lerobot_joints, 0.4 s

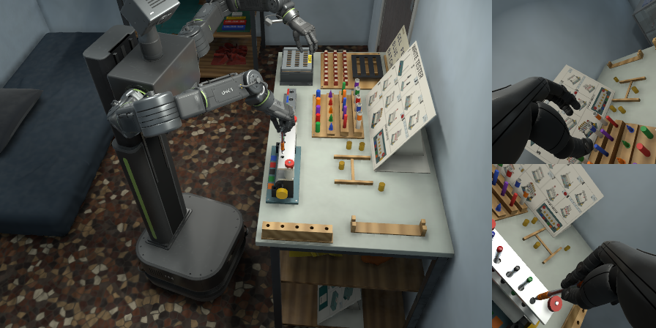R joints 131 30 -118 115 86 -53 61, 488 -36 280, 1 -6 -100, 90 43 -2, 0, tips 12 31 105, 19 41 105, 5 47 105, -8 34 51, -18 34 46. L joints 106 103 -90 122 101 -48 -7, 438 375 293, 31 -15 -94, -85 40 -34, 41, tips 12 -13 104, 20 -66 105, 5 -66 105, -8 -34 55, -18 -33 50. Torso joints 700. Base. Camera 831 -978 1190, -31 62 -72, 92 38 -7
{"right_j1.pos": 131.1, "right_j2.pos": 29.7, "right_j3.pos": -118.0, "right_j4.pos": 115.0, "right_j5.pos": 86.3, "right_j6.pos": -52.9, "right_j7.pos": 61.2, "right_grip.pos": 0, "right_thumb_x.pos": 12.1, "right_thumb_y.pos": 31.1, "right_thumb_z.pos": 104.8, "right_index_x.pos": 19.3, "right_index_y.pos": 40.8, "right_index_z.pos": 105.1, "right_middle_x.pos": 5.5, "right_middle_y.pos": 46.5, "right_middle_z.pos": 105.3, "right_ring_x.pos": -8.1, "right_ring_y.pos": 34.1, "right_ring_z.pos": 51.2, "right_little_x.pos": -18.1, "right_little_y.pos": 33.5, "right_little_z.pos": 45.9, "left_j1.pos": 105.6, "left_j2.pos": 103.1, "left_j3.pos": -89.9, "left_j4.pos": 121.9, "left_j5.pos": 101.4, "left_j6.pos": -48.2, "left_j7.pos": -7.1, "left_grip.pos": 51, "left_thumb_x.pos": 12.2, "left_thumb_y.pos": -12.8, "left_thumb_z.pos": 104.3, "left_index_x.pos": 20.0, "left_index_y.pos": -66.1, "left_index_z.pos": 105.1, "left_middle_x.pos": 5.2, "left_middle_y.pos": -66.2, "left_middle_z.pos": 105.0, "left_ring_x.pos": -8.1, "left_ring_y.pos": -33.8, "left_ring_z.pos": 55.5, "left_little_x.pos": -18.0, "left_little_y.pos": -33.1, "left_little_z.pos": 50.3, "t1.pos": 700.4, "forward.pos": 0.0, "left.pos": 0.0, "turn_left.pos": 0.0}

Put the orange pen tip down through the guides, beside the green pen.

{"right_j1.pos": 129.6, "right_j2.pos": 28.2, "right_j3.pos": -119.3, "right_j4.pos": 115.9, "right_j5.pos": 82.8, "right_j6.pos": -52.9, "right_j7.pos": 64.0, "right_grip.pos": 0, "right_thumb_x.pos": 13.3, "right_thumb_y.pos": 36.7, "right_thumb_z.pos": 103.2, "right_index_x.pos": 19.7, "right_index_y.pos": 42.9, "right_index_z.pos": 105.1, "right_middle_x.pos": 5.3, "right_middle_y.pos": 44.0, "right_middle_z.pos": 104.2, "right_ring_x.pos": -8.2, "right_ring_y.pos": 34.1, "right_ring_z.pos": 51.2, "right_little_x.pos": -18.0, "right_little_y.pos": 33.5, "right_little_z.pos": 45.7, "left_j1.pos": 105.6, "left_j2.pos": 103.1, "left_j3.pos": -89.9, "left_j4.pos": 121.9, "left_j5.pos": 101.3, "left_j6.pos": -48.1, "left_j7.pos": -7.0, "left_grip.pos": 51, "left_thumb_x.pos": 11.7, "left_thumb_y.pos": -12.4, "left_thumb_z.pos": 104.5, "left_index_x.pos": 20.7, "left_index_y.pos": -66.5, "left_index_z.pos": 105.2, "left_middle_x.pos": 5.2, "left_middle_y.pos": -66.1, "left_middle_z.pos": 105.0, "left_ring_x.pos": -8.1, "left_ring_y.pos": -33.8, "left_ring_z.pos": 55.2, "left_little_x.pos": -17.8, "left_little_y.pos": -33.2, "left_little_z.pos": 50.3, "t1.pos": 700.4, "forward.pos": 0.0, "left.pos": 0.0, "turn_left.pos": 0.0}
